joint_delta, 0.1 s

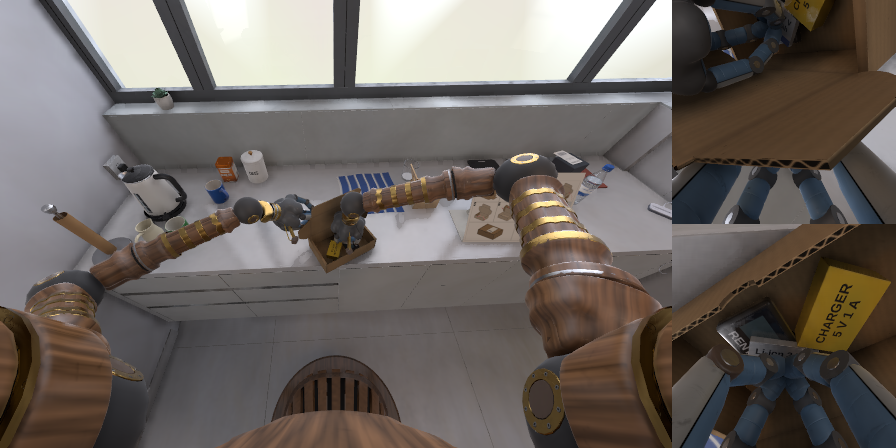R joints 28 84 -118 104 60 -60 44, 663 -39 43, 26 5 -97, 68 70 22, 1, tips 0 -9 174, 8 1 176, -1 11 178, -9 1 176. L joints 64 63 -105 116 53 -40 30, 698 99 146, 50 -58 -64, -67 21 -72, 3, tips 0 11 180, 10 -1 180, -1 -11 181, -12 0 180. Torso joints 390. Base. Head 0 52. Camera 111 2 828, 62 0 -79, 0 -100 0

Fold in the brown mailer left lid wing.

R492499501487516496492499t500518488i470499477m501465474r530500477 L492411531531323387636497t500495497i493498496m499508495r507501496 B500500500
